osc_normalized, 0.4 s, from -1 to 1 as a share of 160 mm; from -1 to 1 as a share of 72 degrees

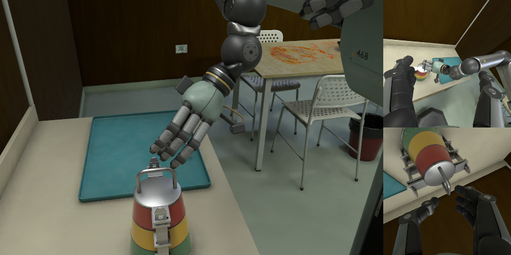R 606 31 230, 70 24 -67, 6 92 40, 32, tips 0 -26 145, 23 24 147, 0 24 147, -23 24 146. L 412 132 531, 66 -62 -42, -50 -78 37, 126, tips 0 76 145, 23 -74 147, 0 -74 147, -23 -74 147. Base. Camera 700 544 565, -24 -84 -48, -96 27 0

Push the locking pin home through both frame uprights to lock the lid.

[-0.112, -0.042, 0.108, 0.000, 0.000, 0.000, 0.48, 0.000, 0.000, 0.000, 0.000, 0.000, 0.000, 0.000, 0.000, 0.000, 0.000, 0.000, 0.000, 0.000, 0.000, 0.000, 0.000, 0.000, 0.000, -1.00, 0.000, 0.000, 0.000, 0.000, 0.000, 0.000, 0.000, 0.000, 0.000, 0.000, 0.000, 0.000, 0.000, 0.000, 0.000]
